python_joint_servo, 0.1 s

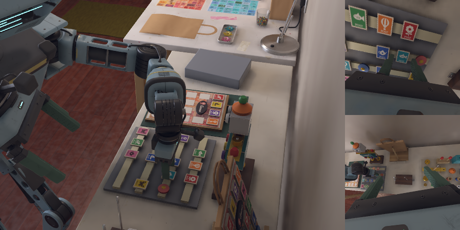R joints -15 141 75 76 118 -72 10, 610 -209 452, 54 36 -76, 50 -87 -5, 110. L joints 108 32 -77 86 81 -97 69, 570 177 49, -1 0 -100, 29 -96 0, 46. Torso joints 388. Base. Camera 1055 -569 951, -42 66 -62, 85 53 -1
right.servo_j([-0.262, 2.469, 1.304, 1.318, 2.066, -1.264, 0.168])
right.gripper.move(0.110)
left.servo_j([1.877, 0.552, -1.348, 1.497, 1.407, -1.685, 1.210])
left.gripper.move(0.046)
torso.move(0.388)
base.move(0.000, 0.000, 0.000)

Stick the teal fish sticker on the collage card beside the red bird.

left.servo_j([1.857, 0.552, -1.354, 1.495, 1.391, -1.667, 1.207])
